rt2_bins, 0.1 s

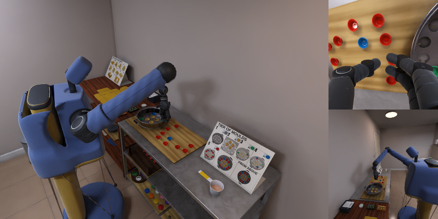R 709 -21 135, 1 -24 -97, -4 97 -24, 11, tips 0 -17 177, 15 16 178, -15 16 178. Base. Camera 60 -1252 1093, 39 76 -52, 90 -44 2

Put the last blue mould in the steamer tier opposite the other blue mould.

0 129 115 126 128 128 115 238 128 128 128 128 128 128 128 128 128 128 128 128
